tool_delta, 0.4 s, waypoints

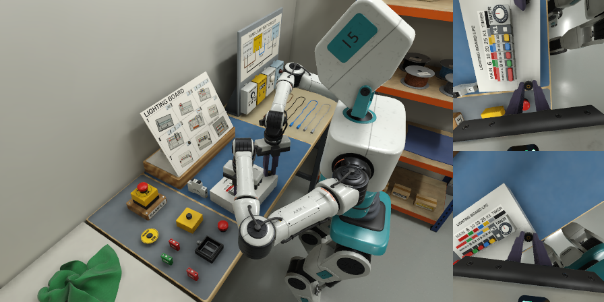R 161 850 867, 0 100 0, 97 0 23, 22. L 41 848 711, 0 100 0, 86 0 -52, 22. Base. Camera 926, -1 65 76, 100 2 0

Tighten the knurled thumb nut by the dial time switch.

R500500499500500533494 L501500500500500603495 B500500500
